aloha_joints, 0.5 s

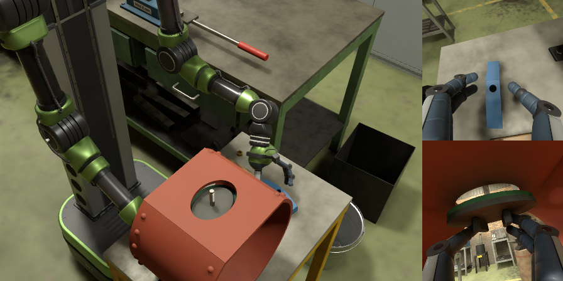R joints -2 1 62 141 -76 -69, 585 -146 250, 78 -2 63, 8 -99 -14, 43, tips 0 -29 144, 12 33 146, -12 31 147. L joints 1 1 88 42 -70 48, 594 159 57, 65 -2 -76, -25 -95 -19, 52, tips 0 36 145, 12 -34 147, -12 -34 147. Torso joints 620. Base. Camera 980 -627 1169, -44 52 -73, 76 65 1
[0.023, 0.015, 1.533, 0.733, -1.226, 0.835, 0.41, 0.000, 0.036, 0.145, 0.012, -0.034, 0.147, -0.012, -0.034, 0.147, -0.028, 0.020, 1.088, 2.469, -1.326, -1.203, 0.34, 0.000, -0.029, 0.144, 0.012, 0.033, 0.146, -0.012, 0.031, 0.147, 0.620, 0.000, 0.000, 0.000]

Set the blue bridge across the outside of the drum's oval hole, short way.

[0.022, 0.026, 1.460, 0.748, -1.179, 0.791, 0.42, 0.000, 0.036, 0.145, 0.012, -0.034, 0.147, -0.012, -0.034, 0.147, -0.028, 0.017, 1.101, 2.466, -1.319, -1.198, 0.23, 0.000, -0.003, 0.134, 0.012, 0.007, 0.139, -0.012, 0.007, 0.139, 0.621, 0.000, 0.000, -0.001]
